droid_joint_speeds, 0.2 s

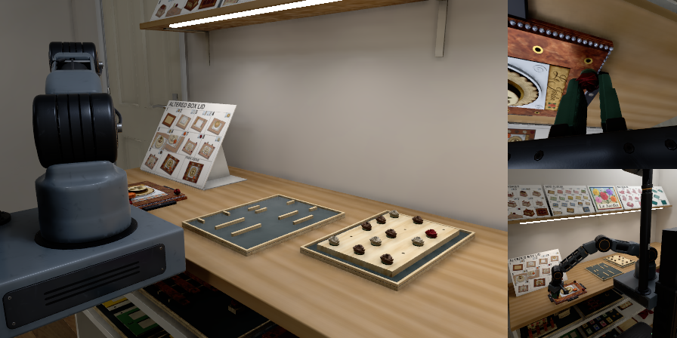R joints -68 64 59 -14 46 48, 326 582 855, 24 13 -96, -49 87 0, 17. Torso joints 518. Base. Camera -180 -663 1165, 66 71 -22, 73 -68 -1

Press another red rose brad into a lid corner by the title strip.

[0.00, 0.05, -0.02, -0.01, -0.02, 0.01, 0.86, 0.000, 0.000, 0.000, 0.00]
